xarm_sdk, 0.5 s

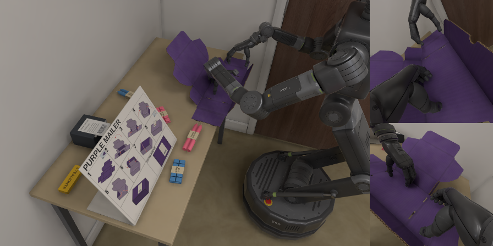R 488 -167 838, -1 28 -96, 94 34 10, 78, tips 15 0 124, 21 93 125, 4 93 125, -13 94 122, -27 94 107. L 524 30 797, 1 0 -100, -27 96 0, 70, tips 16 -5 124, 21 -93 125, 4 -88 124, -12 -91 121, -28 -93 108. Base. Camera 92 1179 1769, 33 -62 -71, -88 -48 1
right.set_servo_cartesian([487.7, -166.7, 838.3, 174.3, -15.4, 111.5])
right.set_gripper_position(694)
right.move_thumb(15.5, -0.1, 124.2)
right.move_index(21.2, 93.4, 124.9)
right.move_middle(3.8, 93.2, 125.0)
right.move_ring(-12.6, 94.1, 121.7)
right.move_little(-27.0, 93.8, 107.5)
left.set_servo_cartesian([523.6, 30.2, 796.6, -180.0, 0.7, -164.2])
left.set_gripper_position(622)
left.move_thumb(15.7, -4.9, 124.2)
left.move_index(20.8, -92.6, 125.4)
left.move_middle(4.5, -87.6, 124.5)
left.move_ring(-12.4, -91.4, 121.5)
left.move_little(-27.5, -92.8, 107.8)
base.move(0.0, 0.0, 0.0)

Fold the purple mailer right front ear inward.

right.set_servo_cartesian([412.3, -269.6, 839.3, 178.0, -4.0, 133.8])
right.set_gripper_position(692)
right.move_thumb(15.5, -0.2, 124.2)
right.move_index(21.2, 93.5, 124.9)
right.move_middle(3.8, 93.8, 125.5)
right.move_ring(-12.6, 93.9, 121.7)
right.move_little(-27.6, 94.8, 107.0)
left.set_servo_cartesian([519.5, 34.9, 777.6, -181.0, 0.3, -164.3])
left.set_gripper_position(632)
left.move_thumb(15.4, -3.7, 124.4)
left.move_index(20.6, -90.4, 125.8)
left.move_middle(4.3, -90.0, 125.5)
left.move_ring(-12.4, -91.8, 121.1)
left.move_little(-27.6, -93.2, 108.4)
base.move(0.1, 0.0, 0.0)
